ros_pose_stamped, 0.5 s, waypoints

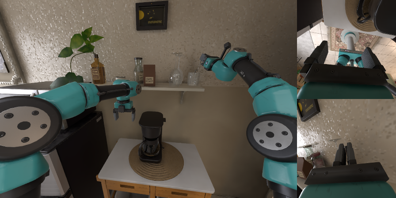R 792 -270 1606, 82 36 45, 40 -92 0, 8. L 581 210 1253, 0 0 -100, 0 -100 0, 94. Camera 63 10 1546, 95 10 -31, 11 -99 0
right_pose: {position: {x: 0.7917, y: -0.2703, z: 1.6064}, orientation: {x: -0.515, y: -0.109, z: -0.832, w: 0.174}}
right_gripper: {position: 0.0079}
left_pose: {position: {x: 0.5808, y: 0.2095, z: 1.2529}, orientation: {x: 1.000, y: 0.000, z: 0.000, w: 0.000}}
left_gripper: {position: 0.0940}

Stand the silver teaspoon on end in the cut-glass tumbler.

right_pose: {position: {x: 0.8125, y: -0.2608, z: 1.5567}, orientation: {x: -0.600, y: -0.126, z: -0.773, w: 0.164}}
right_gripper: {position: 0.0000}
left_pose: {position: {x: 0.5809, y: 0.2096, z: 1.2528}, orientation: {x: 1.000, y: 0.000, z: 0.000, w: 0.001}}
